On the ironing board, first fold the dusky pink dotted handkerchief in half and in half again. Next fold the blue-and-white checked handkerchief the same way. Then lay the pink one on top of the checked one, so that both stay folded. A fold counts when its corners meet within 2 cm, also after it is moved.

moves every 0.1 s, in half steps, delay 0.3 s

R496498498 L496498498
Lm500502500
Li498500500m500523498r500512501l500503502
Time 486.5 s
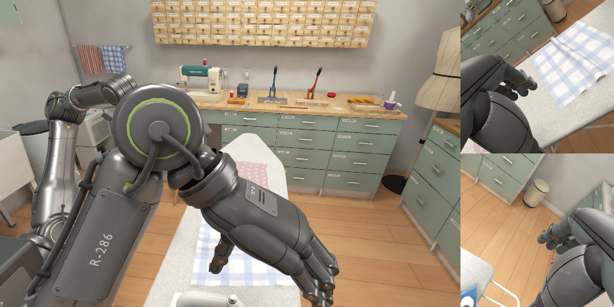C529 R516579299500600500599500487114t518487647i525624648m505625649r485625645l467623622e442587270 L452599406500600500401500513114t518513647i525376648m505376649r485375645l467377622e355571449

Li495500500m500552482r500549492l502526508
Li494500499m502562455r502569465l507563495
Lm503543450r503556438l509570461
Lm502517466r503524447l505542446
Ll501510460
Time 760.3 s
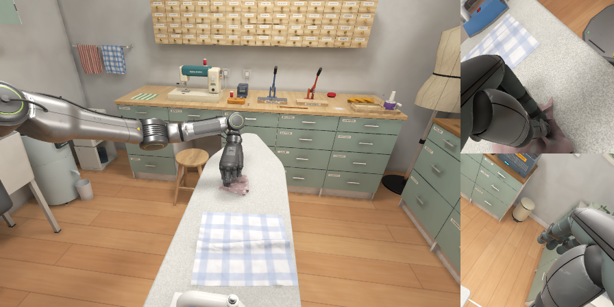C529 R516479299500600500599500487114t518487647i525624648m505625649r485625645l467623622e442488270 L499646444500600501516499599000t518452649i519436650m508447575r488449567l474450561e428595448

L496500489t500520500i498480500m500501509r500502508l501502507
L496500489t499518500i498479499m500500506l500501505
L496500489t499513500i498485499
L495500487t500508499i499488499r500500502l500500502
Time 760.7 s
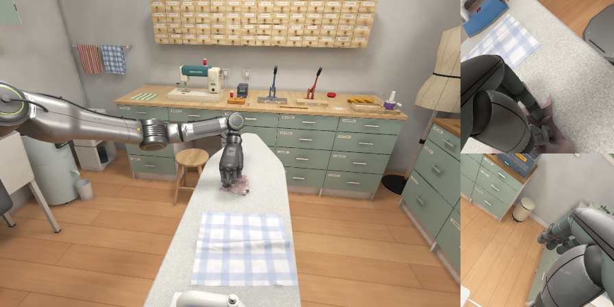C529 R516479299500600500599500487114t518487647i525624648m505625649r485625645l467623622e442488270 L499646443500600501516499599006t518463648i519428649m508449584r488451573l475453566e428595448

L496498489
L496498489t500494500i501501501
L496498489t500486499i501509500m500500497r500499497l500499497
L494498489t501481498i502514499m500500496r500500496l501500497
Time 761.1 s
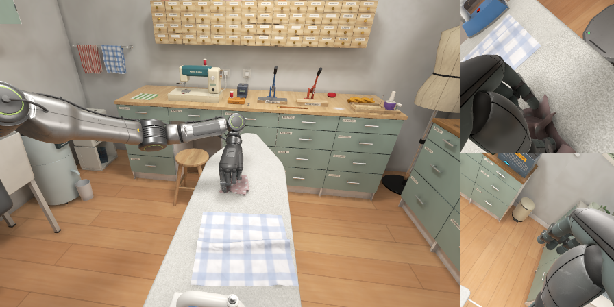C529 R516479299500600500599500487114t518487647i525624648m505625649r485625645l467623622e443488270 L499646442500600501516499599030t518477647i517410648m508449588r488452578l474454571e427596448

L494498489m500500496l501499497
L495494491t501492499i501508499m500500496r500500497l501499497
L497480492t500497500i500503500m500500496r500500497
L498464495t499501501i499499501m500500496r500500497l500500497
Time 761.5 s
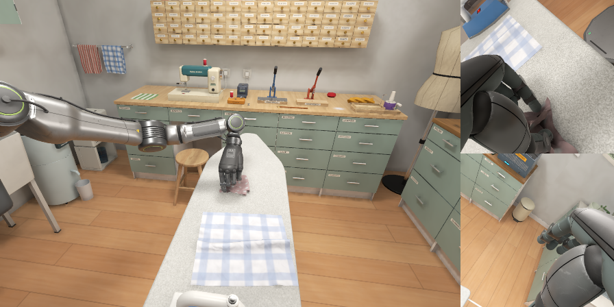C529 R516479299500600500599500487114t518487647i525624648m505625649r485625645l467623622e442488270 L499646440500600501516499599010t519462646i519420648m508449584r488452576l475453568e427597448

L501448498500498500500m500500496r500499497l500500497
L506442501500496500500t499512502i499495501m500500504r500500503l500501502
L518444504498484499500t499514502i499493501l500501504
L530450507498474499500
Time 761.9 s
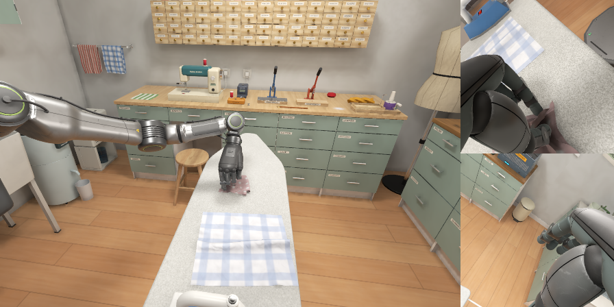C529 R516479300500600500599500487114t518487647i525624648m505625649r485625645l467623622e442488270 L499644440500600501516499599005t519458646i519423648m508448579r489452572l475452565e426596449

L537458510498466499500m500500503r500500503l500500502
L535466509500468500500l500500502
L526478505500478500500m499500503r500500502l500500502
L513486501m499500503r500500502
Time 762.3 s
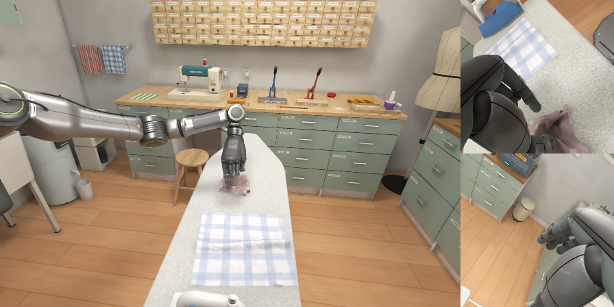C529 R516479299500600500599500487114t518487647i525624648m505625649r485625645l467623622e443488270 L502636441500600500508500600021t518472648i518416649m508449584r489452575l474453568e428592450

Ll501500501
Lm500499502
Li500501500
hold
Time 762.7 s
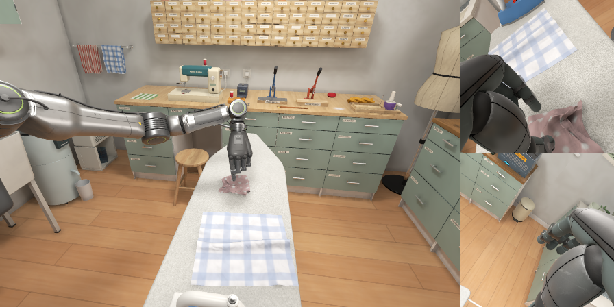C529 R516479299500600500599500487114t518487647i525624648m505625649r485625645l467623622e443488270 L507633442500600500496500600023t518473648i518416649m507449587r489452578l474453570e430589451

L496498498500496500500t501502500i500498500
L499498497500486500500t501506500i500495500
L499500497500472500500t500509500i500492500
L500500496500462500500t500510500i500490500
L500500496501458498500t500511500i500489500
L500500496499456497500t500511500i500489500
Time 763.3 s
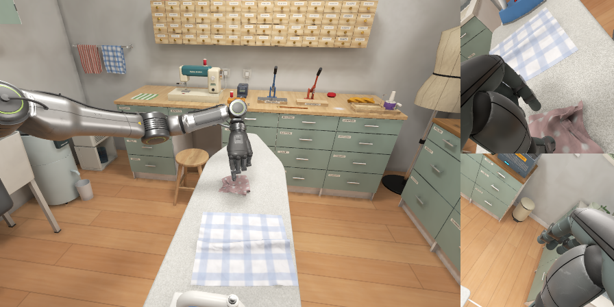C529 R516479299500600500599500487114t518487647i525624648m505625649r485625645l467623622e443488270 L507633442500600500494500600027t518475648i518413649m507448589r489452579l475453571e429589451

L501500494499456497500t500511500i500490500
L500500496498456499500t500511500i500490500
L500500496498456499500t500511500i500490500
L500500496500456500500t500511500i500489500
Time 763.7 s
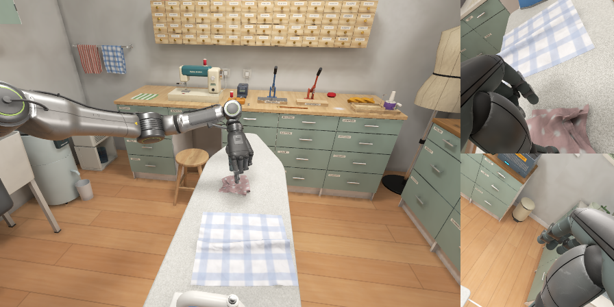C529 R516479299500600500599500487114t518487647i525624648m505625649r485625645l467623622e443488270 L507633442500600501473499596047t518489648i518400649m507448589r489452579l475453571e423591455

L501500494501456498500t500510499
L500500496501454498500t500508499i500492499
L500500496499454497500
L500500496498456499500
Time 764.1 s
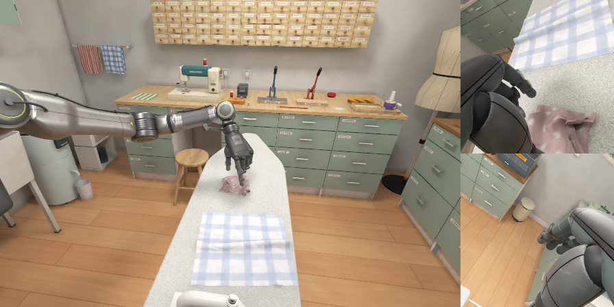C529 R516479299500600500599500487114t518487647i525624648m505625649r485625645l467623622e443488270 L508634441500600500451500587069t518503648i518385649m507448589r489452579l475453571e416592459

L501500494498456499500
L502500495500456500500
L502500495501456498500
L502500496501456498500
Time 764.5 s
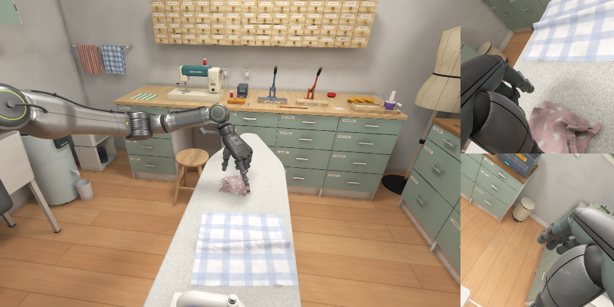C529 R516479299500600500599500487114t518487647i525624648m505625649r485625645l467623622e443488270 L508634441500600500431500573081t518511647i518377648m507448589r489452579l475453571e410592462

L500500496501456498500
L500500496501456498500
L500502496500456500500
L501500494498456499500
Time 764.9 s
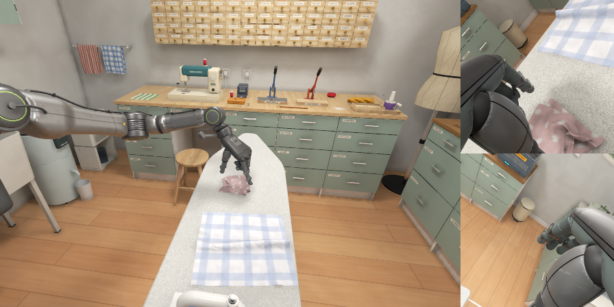C529 R516479299500600500599500487114t518487647i525624648m505625649r485625645l467623622e443488270 L509635440500600500416500554081t518511647i518377648m507448589r489452579l475453571e406593463

L502500495500454500500
L502500495501454498500
L500500496501454498500
L500500496501456498500
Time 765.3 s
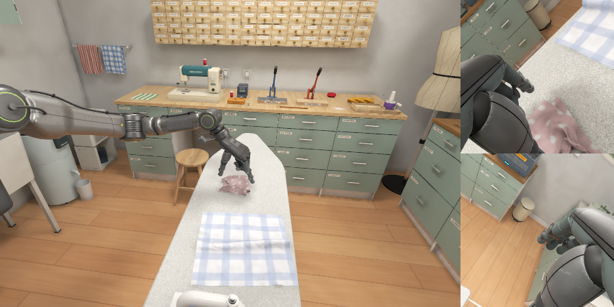C529 R516479299500600500599500487114t518487647i525624648m505625649r485625645l467623622e442488270 L509635440500600500406500533081t518511647i518377648m507448589r489452579l475453571e403595463

L500500496500456500500
L502500495500456500500
L502500495500458500500
L502500496500468500500
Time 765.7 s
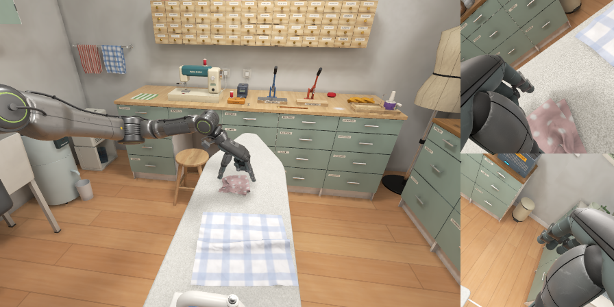C529 R516479299500600500599500487114t518487647i525624648m505625649r485625645l467623622e442488270 L510636439500600500400500509081t518511647i518377648m507448589r489452579l475453571e402598462

hold
hold
hold
L496496498
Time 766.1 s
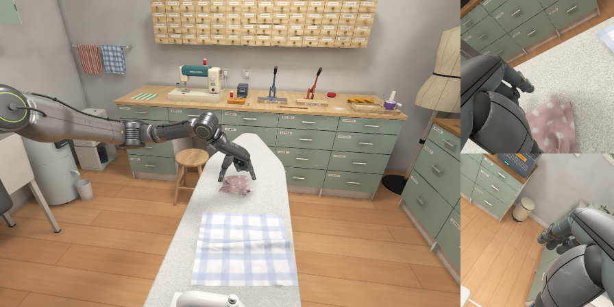C529 R516479299500600500599500487114t518487647i525624648m505625649r485625645l467623622e442488270 L510636439500600500401500486081t518511647i518377648m507448589r489452579l475453571e403602459

hold
L496498498
L498514499
L498530499501500498500
L498542499
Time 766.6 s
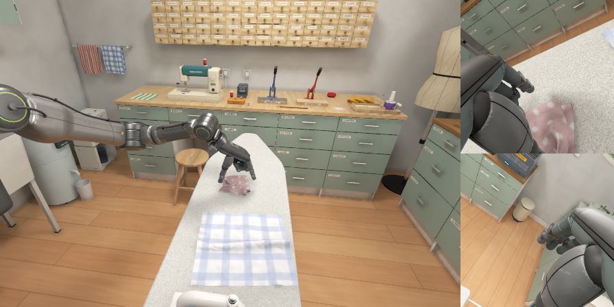C529 R516479299500600500599500487114t518487647i525624648m505625649r485625645l467623622e442488270 L510636439500600500401500483081t518511647i518377648m507448589r489452579l475453571e404603458

L499544497
L499538497502500496500
L498532499
L496520498
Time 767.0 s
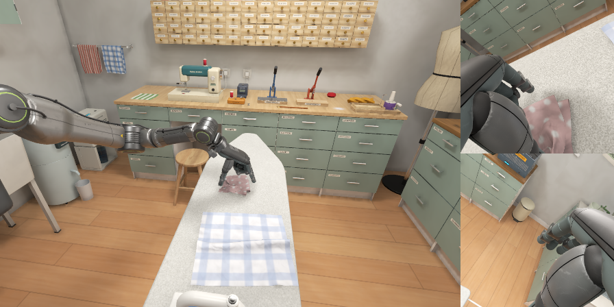C529 R516479299500600500599500487114t518487647i525624648m505625649r485625645l467623622e442488270 L510641439501600500401501483081t518511647i518377648m507448589r489452579l475453571e403605457

hold
hold
hold
L496502498500500500500t500494501i500503501
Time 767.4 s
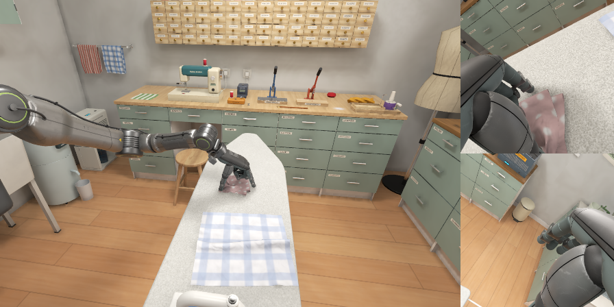C529 R516479299500600500599500487114t518487647i525624648m505625649r485625645l467623622e442488270 L511646439502600500401502483081t518511647i518377648m507448589r489452579l475453571e402609455

L495502498499500502500t500491501i500507501
L492502499t500487501i500509501
L490502498t500486501i500509500
L490500498t500492501i500506500
L490500498t500494501i500504501m500500499r499500499
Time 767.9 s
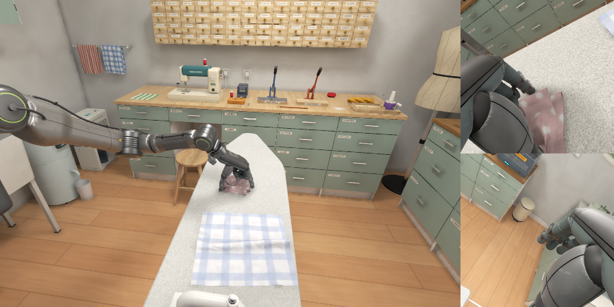C529 R516479299500600500599500487114t518487647i525624648m505625649r485625645l467623622e442488270 L510647439501600500401501483074t518508648i518383650m507448589r489452579l475453571e402609455

L490502498t501488501i500510501m500500496r500500497l500500497
L488502497t501485501i500513501r500500496
L488502497m500500496l501500497
L488504497t501488500i501508500m500500496r500500496l501499497
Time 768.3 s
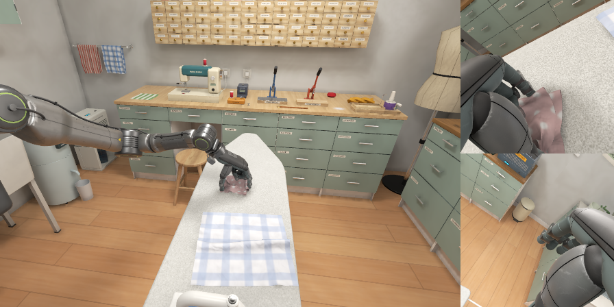C529 R516479299500600500599500487114t518487647i525624648m505625649r485625645l467623622e442487270 L509646438500600500401500483063t517500648i518391650m507448588r488452578l475453571e401609455

L490504498i501506499m500500496l501499497
L490504498t501490499i501507499m500500496r500500497l500500497
L492504499t501490499i500506499m500500496r500499497l500500497
Lt501490499i500505499m500500496r500499497
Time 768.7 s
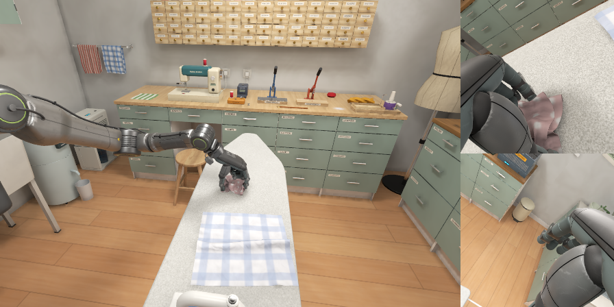C529 R516479299500600500599500487114t518487647i525624648m505625649r485625645l467623622e442487270 L507646438501600500401501483048t518490649i518402650m507448582r489453573l475453566e400609456

Li500505499m500499497l500499498
Li500503500m500499500r499498499l500499500
Lt500495500m500500502r499498501l500500501
Li499500500m500501504r500500503l500500503
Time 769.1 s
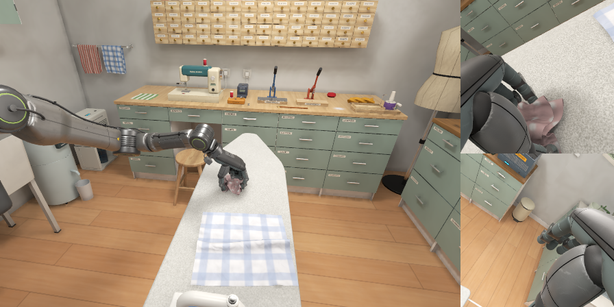C529 R516479299500600500599500487114t518487647i525624648m505625649r485625645l467623622e442487270 L506646438500600500401500483038t518484648i519409649m507448577r489452570l475452563e399608457

Lm500501505r500501504l500501503
Lm500500504l501501503
L498500499t500497500i500499500m500500504r500500503l501501503
L498486499m500500503
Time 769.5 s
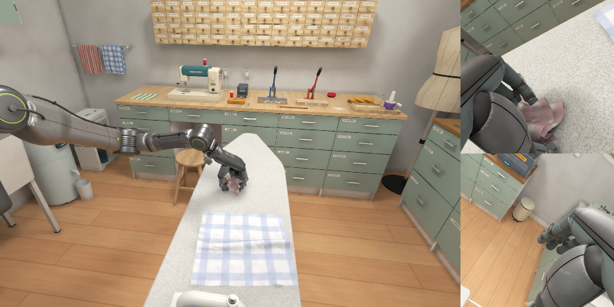C529 R516479299500600500599500487114t518487647i525624648m505625649r485625645l467623622e442487270 L506646438500600500401500483035t518482648i518410649m507448580r488451571l474452564e399608457

L498468499r500500502l500500502
L496450500m500500502r500501502
L491440505501502498500l500500502
L477444516501514498500
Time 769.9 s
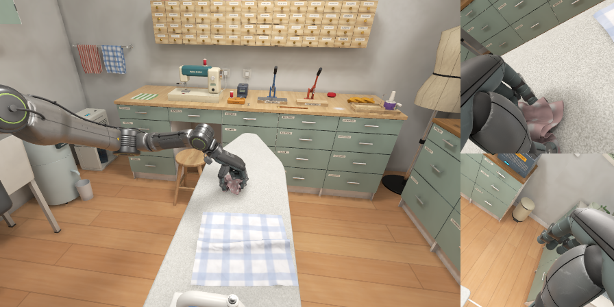C529 R516479299500600500599500487114t518487647i525624648m505625649r485625645l467623622e442487270 L506646438500600500401500483034t518480648i518410649m507448585r488451575l475453568e399608457

L466456528500526500500m500500501r500500501
L454470539500534500500t500504500i500496500m500500502r500500502l500500501
L454478539499534502500t500507500i500493500m500500502
L466486528t500510500i500490500
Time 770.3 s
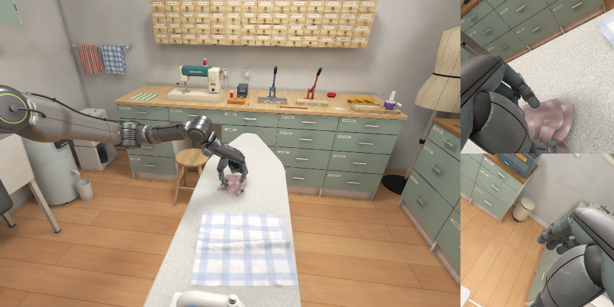C529 R516479299500600500599500487114t518487647i525624648m505625649r485625645l467623622e442487270 L505638439501600500401501486033t518479648i518409649m507448586r488452577l474453570e399602461

Lt500511500i500490500
L492494503500504500500t500509500i500491500
L498498499500502500500
hold
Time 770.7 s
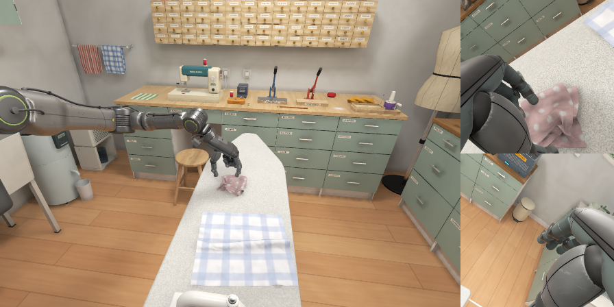C529 R516479300500600500599500487114t518487647i525624648m505625649r485625645l467623622e442487270 L499635445501600500400501503046t518488648i518400649m507448588r488452579l474453571e391590470

hold
hold
L495502496t500499500i500502500
R495500496 L494506493t500495500i500505500
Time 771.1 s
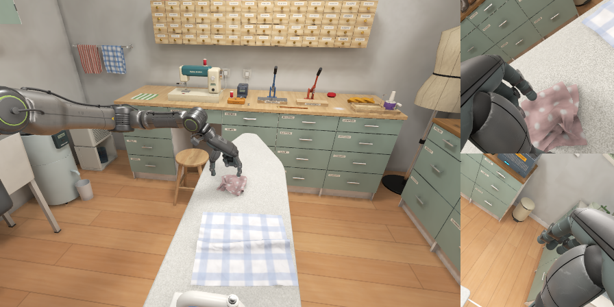C529 R516479299500600500599500487114t518487647i525624648m505625649r485625645l467623622e443488270 L499635445500600500400500504056t518495648i518393649m507448588r488452579l474453571e390589471

L493510490500502500500t500492500i500508500
L493510490t500490500i500510500
L493510490t500489500i500511500
L491510490t500489500i500510500
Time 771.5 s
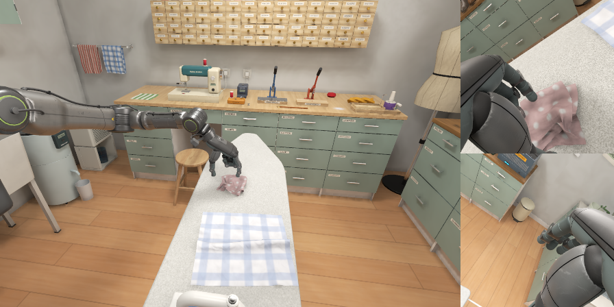C529 R516479299500600500599500487114t518487647i525624648m505625649r485625645l467623622e442488270 L499636445500600500400500504051t517492648i518397649m507448588r488452579l474453571e390589470

L491512490t500498500i500503500l501500500
L491512490500502500500t500502500
L493512490t501500500i500502500
L494512489t500499500i500501500
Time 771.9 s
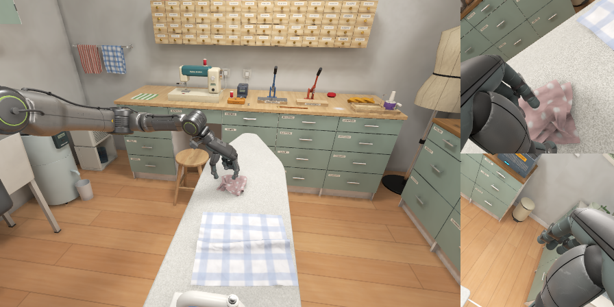C529 R516479299500600500599500487114t518487647i525624648m505625649r485625645l467623622e443488270 L498638444500600500400500505032t518478648i518410649m507448588r488452579l474453571e390591470

L494512489t501493499i501506499m500500499r500500499l500500499
L493512490500502500500t500499500i500501500m500500501r499500500l500501500
L493514490t500499500m500500501
L494518493t500495500i500504500m500500499r500500499l500500499
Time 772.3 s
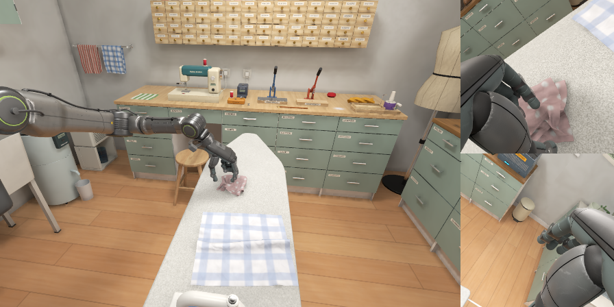C529 R516479299500600500599500487114t518487647i525624648m505625649r485625645l467623622e443488270 L497640442500600500400500506032t518479648i518411649m507448588r488452579l475453571e389593469

L494524493t500499500i499500500m500499500r501500500l500499500
L495528496t500497500i500503500m500500499
Lt500502500i500498500m500500501r500500501l500500501
L496512498
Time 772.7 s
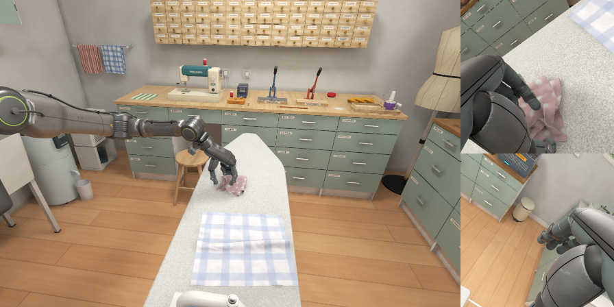C529 R516479299500600500599500487114t518487647i525624648m505625649r485625645l467623622e443488270 L497643441500600500400500506026t518475648i518414649m507448588r488452578l474454570e388596468

hold
hold
Ll501500500
Li499498501
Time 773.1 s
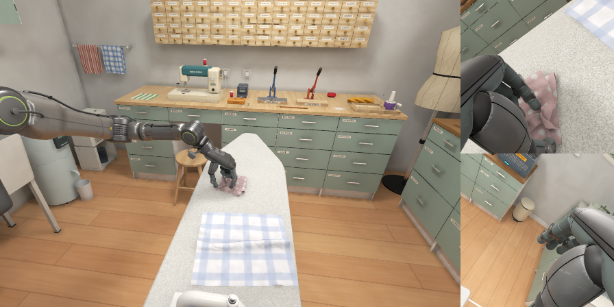C529 R516479299500600500599500487114t518487647i525624648m505625649r485625645l467623622e443488270 L496646441500600500400500506027t518476648i518413649m507448588r488452579l474453571e388599466

Lt500499500i500499501
L500502500t500495500i500503500
L503504499i500505500
L504504500t500496500
L504504500t500497500i500504500
L504504500t500497500i500504500
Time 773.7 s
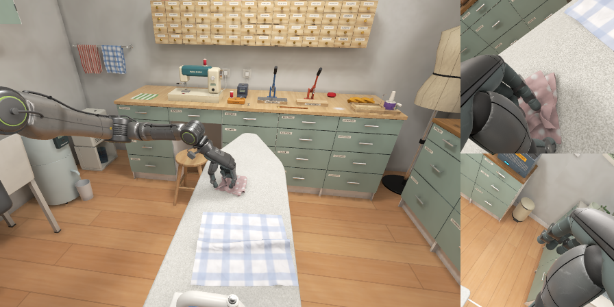C529 R516479299500600500599500487114t518487647i525624648m505625649r485625645l467623622e443488270 L496646441501600500400501506026t518474648i518414649m507448588r488452579l475453571e388599466

L504504500t500497500i500504500
L505504498t500496500i500504500
Li500503500
L504504500t499496500i500503500
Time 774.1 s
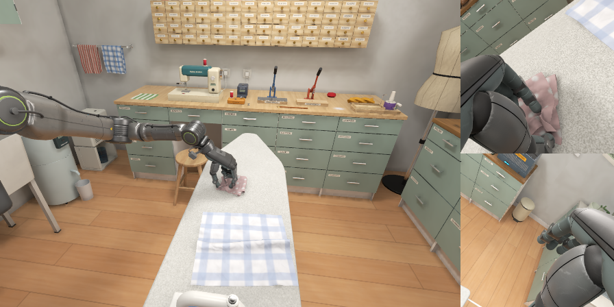C529 R516479299500600500599500487114t518487647i525624648m505625649r485625645l467623622e443488270 L498646441501600500400501506019t518470648i518419649m507448588r488452579l475453571e389599466

L504504500t499496500i500503500
L504504500t499496500
L505504498t500495500i500503501
L505504498t500495500
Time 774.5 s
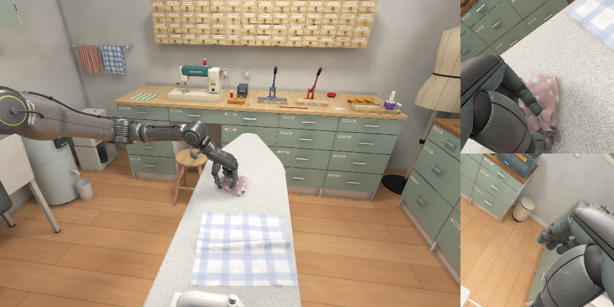C529 R516479299500600500599500487114t518487647i525624648m505625649r485625645l467623622e443488270 L499646441501600500400501506013t518466648i518423649m507448588r488452579l475453571e390600465

L505504498t500495500i500503501
L505506498t500495500i501504500
Lt500495500i501504500
L505506498t500495500i501504500
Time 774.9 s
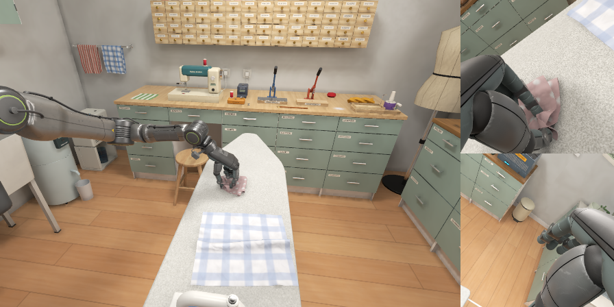C529 R516479299500600500599500487114t518487647i525624648m505625649r485625645l467623622e443488270 L500646441501600500400501506006t518461648i519428649m507448588r488452579l475453571e391601464

Lt500494500i500504501
Lt500494499i500504500
L499506497t500493499i501505500
Lt500492499i501506499
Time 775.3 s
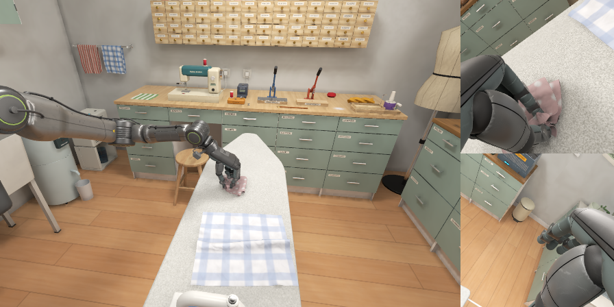C529 R516479299500600500599500487114t518487647i525624648m505625649r485625645l467623622e443488270 L501646441501600500400501506000t518457649i519433649m507448588r488452579l475453571e392601464

Lt500493498m500500499
L498502499t501486496i502511497m500500497r500499497l500500498
L498496499t502481494i503517494m500500496r500500496l500500497
L500488500m500500496l501500497
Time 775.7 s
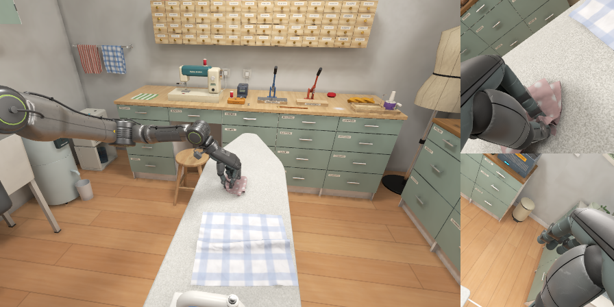C529 R516479299500600500599500487114t518487647i525624648m505625649r485625645l467623622e443488270 L502646441501600500400501506000t518455649i519436650m507448588r488452579l475453571e393602463

L501478498m500500496r500500497l501499497
L503472497m500500496r500500497l501499497
L503468497m500500496r500500497l500500497
L502476496m500500496r500499497l500500497
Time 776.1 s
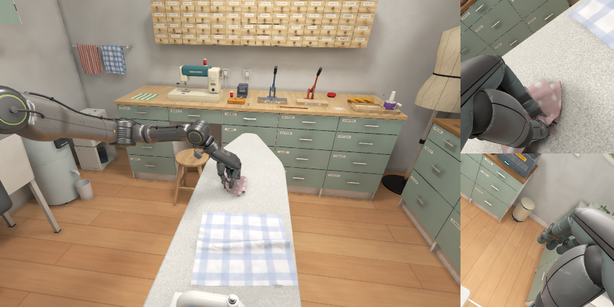C529 R516479299500600500599500487114t518487647i525624648m505625649r485625645l467623622e442488270 L502646441500600500400500506000t518454649i520437650m507448584r489452575l475453568e393601463

Lm500500496r500499497
Lm500500497r499499497l500499497
Lm500499497r499499497
Ll500499498
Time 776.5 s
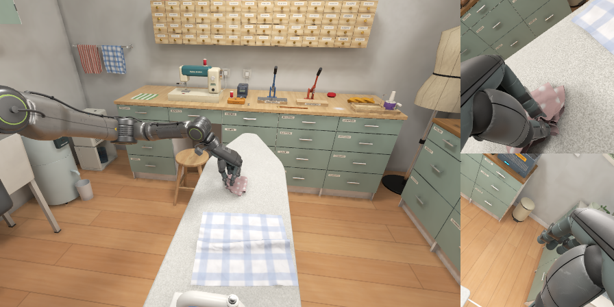C529 R516479299500600500599500487114t518487647i525624648m505625649r485625645l467623622e443488270 L503642441500600500400500506000t518454649i520437650m507448579r489452571l475453564e394599464

Lm500499499r500498498l500499499
Ll500499499
Lr500498499
L498496499
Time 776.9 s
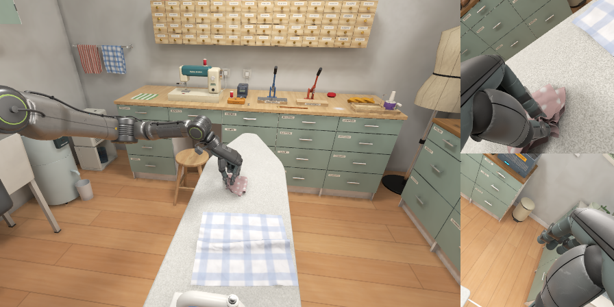C529 R516479299500600500599500487114t518487647i525624648m505625649r485625645l467623622e443488270 L503642440500600500400500506000t518454649i520437650m507447575r488450567l474451561e395599464

L500496500
hold
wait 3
L496506498
L496514500
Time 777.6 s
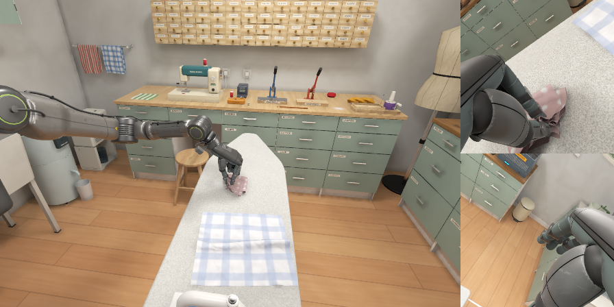C529 R516479299500600500599500487114t518487647i525624648m505625649r485625645l467623622e443488270 L503641441500600500400500506000t518454649i520437650m507447575r488449566l474450560e395598464

L496522500
L495522502
L496516500
L496508500500498500500
hold
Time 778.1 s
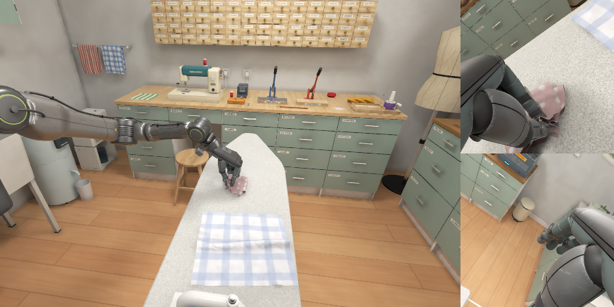C529 R516479299500600500599500487114t518487647i525624648m505625649r485625645l467623622e443488270 L503644441500600500400500506000t518454649i520437650m507447575r488449566l474450560e394600464

hold
hold
hold
L498496499t501488495i501510496m500500503r500501502l501501502
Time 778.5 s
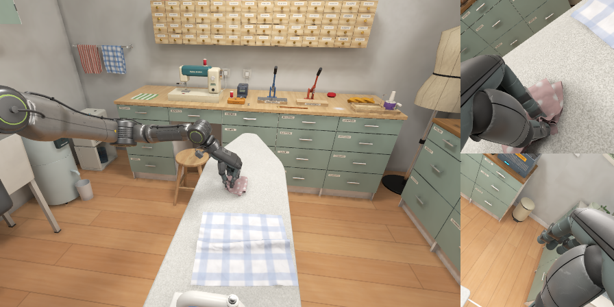C529 R516479299500600500599500487114t518487647i525624648m505625649r485625645l467623622e443488270 L503646441500600500400500506000t518454649i520437650m507447575r488449566l474450560e394601463

Lt500500498i499499499m500502508r500501505l501502507
L499494497t500508499i498491499m500501508r500504508l501502506
Lt501509499i499489499r500502509l501502507
L497492497m500500503l500501505
L496492498t500503500i499496500m500500503r500500503l500500502
L496490498r500500501l500500501
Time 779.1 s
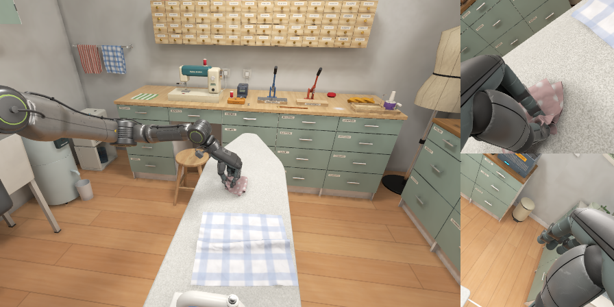C529 R516479299500600500599500487114t518487647i525624648m505625649r485625645l467623622e443488270 L503645441500600500400500506000t518456648i519434649m507448582r488451572l475453566e394601463

L498476499m500500503r500500501
L497458501
L493444506i500501500
L485440513
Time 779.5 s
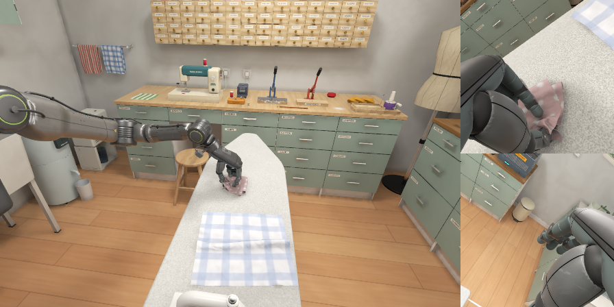C529 R516479299500600500599500487114t518487647i525624648m505625649r485625645l467623622e443488270 L502645441500600500400500506008t518463648i518426649m508448586r488452578l474453570e394601463

L479450523
L475464533
L480478526
hold
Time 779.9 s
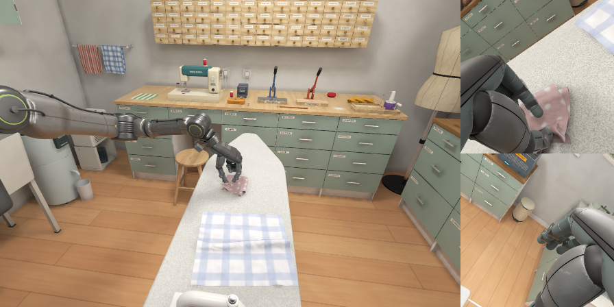C529 R516479299500600500599500487114t518487647i525624648m505625649r485625645l467623622e443488270 L502638442500600500400500506008t518463648i518426649m508448588r488452579l474454571e394595467

L494494504
L496496500
hold
hold
